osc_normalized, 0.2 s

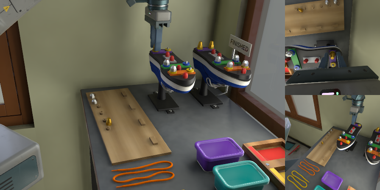R 707 -64 954, 1 0 -100, 63 77 0, 27. Base. Camera -107 -527 1229, 76 47 -44, 54 -84 3

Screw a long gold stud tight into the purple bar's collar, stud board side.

[0.003, 0.000, 0.002, -0.004, 0.003, 0.077, 0.50, 0.000, 0.000, 0.000]
